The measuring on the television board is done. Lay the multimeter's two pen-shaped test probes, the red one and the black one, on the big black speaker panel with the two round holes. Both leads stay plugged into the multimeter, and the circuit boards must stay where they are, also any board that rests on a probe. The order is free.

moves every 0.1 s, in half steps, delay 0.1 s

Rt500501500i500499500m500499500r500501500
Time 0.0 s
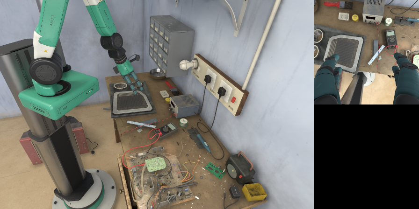C537 R477629468532593517547500412126t518426647i518574647m482574647r482426647e427501446

R510506488t500512500i500488500m500488500r500512500
R524514468501502498500
R541524445501504498500t500510499i500490499m500490499r500510499
R549530429503506497500t500506499i500490499m500490499r500510499
R552534416502506494500t500506500i500489500m500489500r500511500
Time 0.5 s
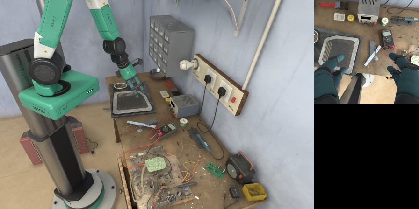C537 R483633459533593518546501411102t518440646i518558647m482558647r482442647e435504442

R550534406502506494500t500506500i500488500m500488500r500512500
R545536397501508493500t500506500i500488500m500488500r500512500
R539536394501508493500t500507500i500488500m500488500r500512500
R529538394501508493500t500508500i500488500m500488500r500512500
R520540392502508491500t500509500i500488500m500488500r500512500
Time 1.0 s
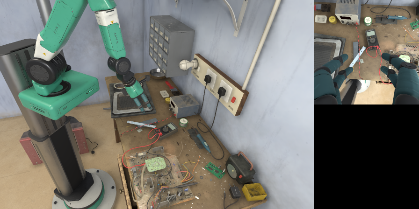C537 R493642434539590517540500408073t518451646i518540647m482540647r482460647e449512426

R510546391504508493500t500509500i500488500m500488500r500512500
R503552393507508495500t500509500i500488500m500488500r500512500
R497560398507508495500t500512500i500488500m500488500r500512500
R491564401504508493500t500512500i500488500m500488500r500512500
R483568408502508491500t500512500i500488500m500488500r500512500
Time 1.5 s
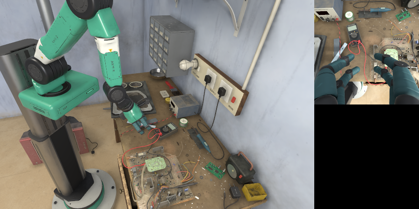C537 R494655409545587519534503406038t518468647i518522647m482522647r482478647e457525401

R478570411501510490500t500512500i500489500m500489500r500511500
R474568421499510492500t500512500i500494500m500494500r500505500
R477562431499508492500t500512500i500496500m500496500r500504500
R481552448498506493500t500502499i500494498m500494498r500506498
R483544457499506494500t500510496i500482492m500482492r500519492
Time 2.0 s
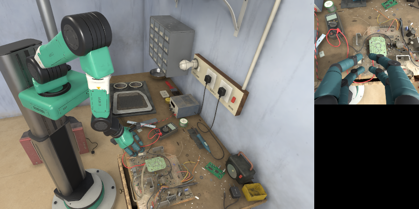C537 R489671390553584516528501404010t518485646i518511646m482511646r482489646e457543379

R489528473t500504499i500495498m500495498r500505498
R494512485t500511497i500489495m500488495r500511495
Rt500500502i500509504m500505502r500495502
Rt500501500i500501501m500498499r500502499
Rt500499502i500507503m500505502r500496502
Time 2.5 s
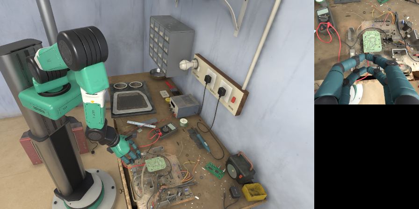C537 R487674386554583515526500404000t518490646i518506645m482507645r482492645e456547374

R503504503t500496501i500508501m500507501r500493501
R519518505i500508501
R533532507t500497500
R542536506
R533532504
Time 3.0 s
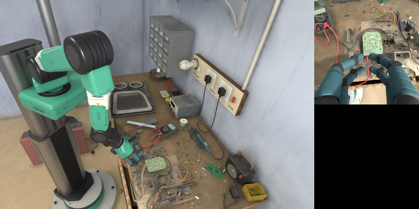C537 R493679387554583515526500404012t518486647i518514646m482514646r482486646e461552376

R519518503
R506508502
hold
hold
R500500500t500501500
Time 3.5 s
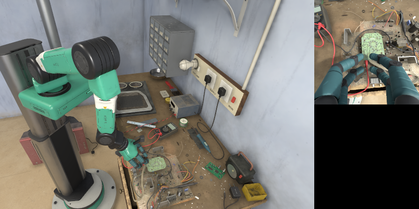C537 R495682388554583515526500404012t518486647i518514646m482514646r482485646e463554377

R504504501498502499500t500503499i500497499m500497499r500503499
R509510502t500510496i500487495m500486495r500514495
R512514505t500503499i500496499m500496499r500504499
R513514503t500508497i500488495m500488495r500512495
R513510503t500499501i500501501m500500501r500500501
R512506505t500505498i500492497m500491497r500509497
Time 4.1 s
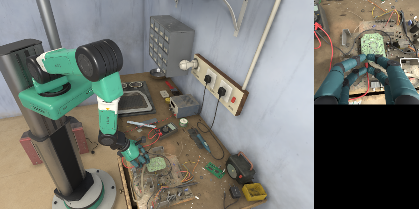C537 R497684389554583514526499403000t518493644i518506643m482506644r482494644e466557378

R512504505t500497502i500503502m500503502r500497502
R510504503t500496502i500505503m500505502r500496502
R509504502r500496502
R507504504m500504502
R504506501
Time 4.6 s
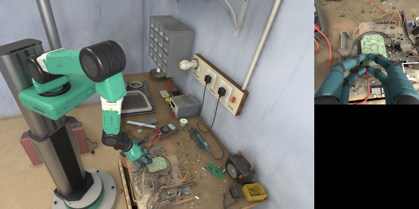C537 R500685389554583514526499403005t518489646i518510647m482509646r482490646e467558380

R502506501m500503501
R498506499
R500506500
hold
R500502500
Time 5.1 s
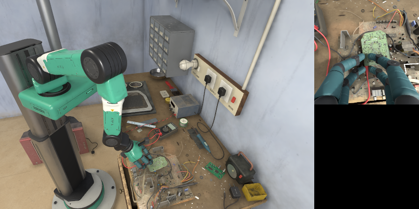C537 R500687390554583514526499403006t518489647i518511647m482512647r482490647e468559380

Rm500500501
Rm500499500r500499500
hold
hold
hold
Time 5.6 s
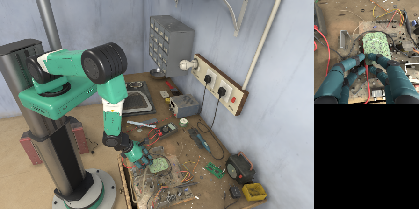C537 R500687390554583514526499403006t518489647i518511647m482512647r482489647e468559380

Rm500486494r500514494
hold
Rm500486493r500514493
Rm500486493r500514493
hold
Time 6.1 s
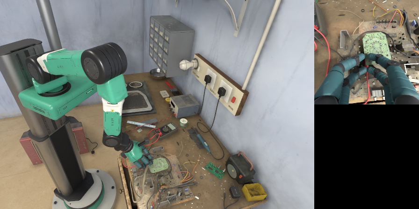C537 R500687390554583514526499403006t518489647i518511647m482507645r482493645e468559380

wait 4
R500498500
R500494500500500503500
R501490498
R501490498500500503500
R497492497499500504500
R493494496
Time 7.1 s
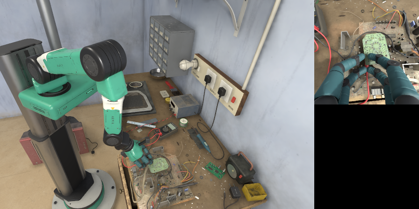C537 R500685389552584514526500403006t518489647i518511647m482507645r482493645e467556381

R487494494498498506500
R482496493499500507500
R478496492498500509500
R472496493498500509500
R469496490498500509500
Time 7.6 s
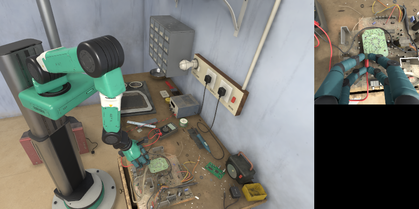C537 R495684388547587513526500403006t518489647i518511647m482507645r482493645e465553380

R468496489498500509500
R465496489
R462494489499500504500
R459494487
R459494487
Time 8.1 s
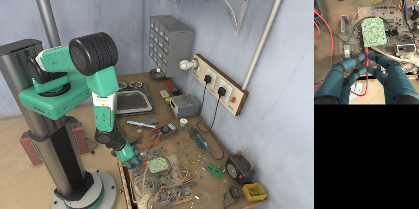C537 R486683385543589512526500403006t518489647i518511647m482507645r482493645e461551376

R458494485
R456492484
R460484485
R466476487
R481464492500498497500
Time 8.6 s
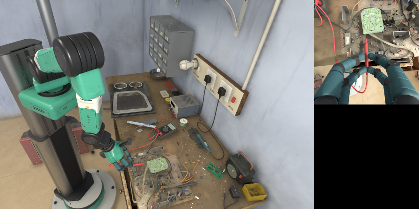C537 R476679381543589512526500403006t518489647i518511647m482507645r482493645e453548370

R496454499501494496500
R512444505501492496500
R524440509501492498500
R529440512500494500500
R529446512500494500500
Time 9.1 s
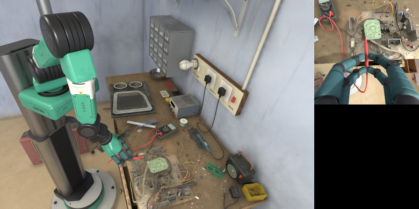C537 R479666382545588514531500405006t518489647i518511647m482507645r482493645e448535376

R519466508
hold
hold
R501500498
hold
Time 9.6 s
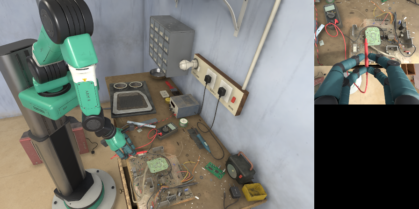C537 R481662383544588515533500405006t518489647i518511647m482507645r482493645e448531380

hold
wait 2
R503492505500508503500
R506482508500518503500
R510472513501528506500
R511470515499532507500
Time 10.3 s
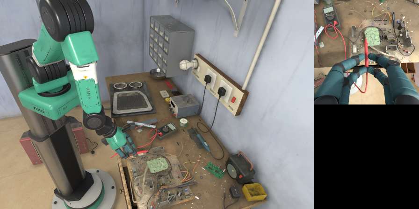C537 R482660384544589512525501403006t518489647i518511647m482507645r482493645e448528384

R514468514495536506500
R516466516492540506500
R514464517492540506500
R514464517496538507500
R514464517498536509500
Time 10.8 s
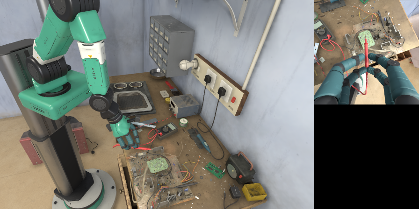C537 R486651388539592493491497400006t518489647i518511647m482507645r482493645e448519400

R517460520499536510500
R520450532502530507500
R525442545506520505500
R531432560506504502500
R534426575503488503500
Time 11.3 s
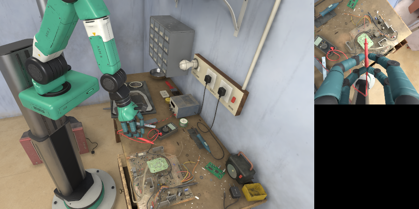C537 R490640395532594488470498404006t518489647i518511647m482507645r482493645e442510415

R536422585500480500500
R534426591501476498500
R528442594503470500500
R523458597503466500500
R517472595503462500500
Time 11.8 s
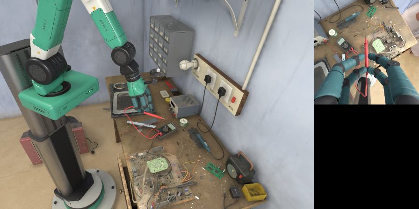C537 R498623416534594495489499401006t518489647i518511647m482507645r482493645e432503428

R514480592503462500500
R511484590504462498500
R509486589504462498500
R505488588505460497500
R502494588505460497500
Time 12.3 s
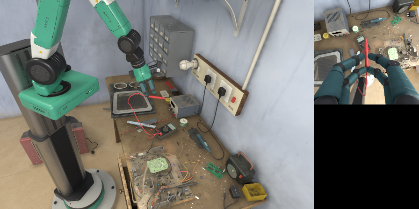C537 R501618439534594508522501402006t518489647i518511647m482507645r482493645e431502434

R496502583503462497500
R492510582501462498500
R486514579501462498500
R483516580501462498500
R483518577500464497500
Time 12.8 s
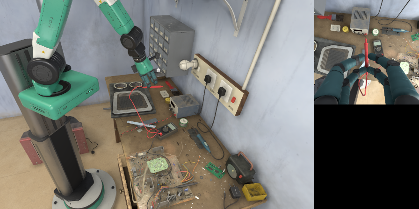C537 R499620460531593520552501414006t518489647i518511647m482507645r482493645e433503440

R484518578500464497500
R484518575501462498500
R484522570501462498500
R483526558500462497500
R480532549498464499500
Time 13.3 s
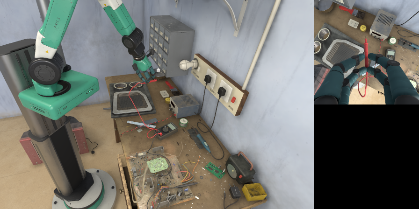C537 R495625478525592529576500435006t518489647i518511647m482507645r482493645e438506448

R481536541497464500500
R481540539499462502500
R480540536500462500500
R480540536500462500500
R480540536498464499500
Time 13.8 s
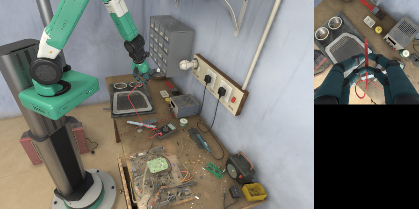C537 R490635489514593534593499464006t518489647i518511647m482507645r482493645e445512454

R480542536498462499500
R479546535501462498500
R479552535503462500500
R479568535507464501500
R477584533510466503500
